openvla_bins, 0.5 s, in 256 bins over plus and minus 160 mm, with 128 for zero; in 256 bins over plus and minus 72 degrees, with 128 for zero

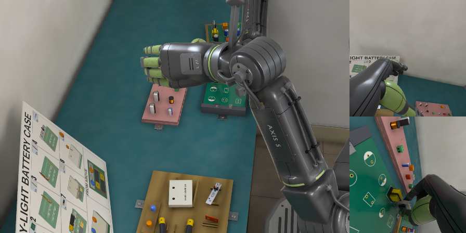R 128 -156 1516, 14 5 99, -98 -13 14, 3, tips 15 33 124, 17 57 126, 7 45 63, -10 43 56, -22 42 51. L 9 -120 909, -3 -20 98, 99 -10 1, 96, tips 15 12 123, 21 -106 124, 4 -106 125, -13 -107 122, -28 -104 102. Base. Camera 1022, -5 -70 -71

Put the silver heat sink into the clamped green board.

128 132 132 128 128 128 0 128 128 128 128 128 128 128 128 128 128 128 128 128 128 128 128 128 128 128 128 128 255 128 128 128 128 128 128 128 128 128 128 128 128 128 128 128 128 128 128
